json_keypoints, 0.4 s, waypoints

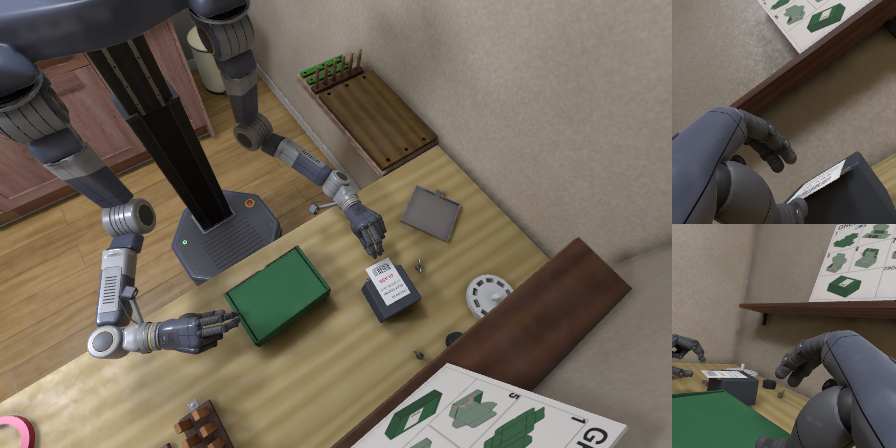R 553 -139 150, 17 83 -53, 61 34 72, 55, tips 15 12 124, 23 82 126, 6 82 125, -10 41 66, -21 39 59. L 631 259 99, 87 -15 -47, -46 7 -88, 32, tips 15 -23 124, 24 -70 126, 7 -70 126, -10 -40 66, -21 -39 60. Base. Camera 777 -69 953, -29 32 -90, 62 78 7
{"right": {"points": [532.9, -238.4, 214.0, 530.3, -151.8, 122.8, 575.8, -126.2, 176.9], "thumb": [14.6, 11.6, 124.3], "index": [23.3, 81.7, 125.7], "middle": [6.2, 81.8, 125.3], "ring": [-9.8, 40.5, 65.9], "little": [-20.9, 39.0, 59.2]}, "left": {"points": [526.7, 276.3, 155.5, 619.2, 260.5, 76.3, 643.2, 256.6, 122.1], "thumb": [14.9, -23.4, 124.2], "index": [23.6, -70.2, 125.8], "middle": [6.7, -70.2, 125.6], "ring": [-9.7, -40.2, 66.3], "little": [-21.4, -39.2, 59.6]}, "base": [0.0, 0.0, 0.000]}

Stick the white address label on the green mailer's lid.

{"right": {"points": [532.6, -238.5, 213.9, 530.2, -151.8, 123.0, 575.4, -126.3, 176.8], "thumb": [14.4, 12.0, 123.8], "index": [23.3, 81.6, 125.7], "middle": [6.1, 81.6, 125.2], "ring": [-9.8, 40.5, 65.7], "little": [-20.6, 39.0, 59.2]}, "left": {"points": [555.4, 271.3, 137.4, 647.7, 255.5, 57.9, 671.9, 251.6, 104.0], "thumb": [14.9, -23.0, 124.6], "index": [23.7, -70.1, 125.8], "middle": [6.7, -70.1, 125.6], "ring": [-9.7, -40.2, 66.7], "little": [-21.6, -39.2, 60.0]}, "base": [0.0, 0.1, 0.000]}
